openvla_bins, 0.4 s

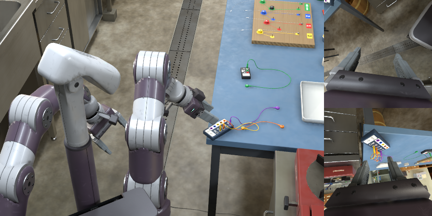R 163 20 1716, 71 41 57, -21 -64 74, 49. L -145 98 1662, 46 59 66, -62 75 -23, 88. Camera 1216, -2 -76 -65

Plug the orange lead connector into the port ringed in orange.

131 117 131 129 167 169 107 187 112 137 124 131 72 231
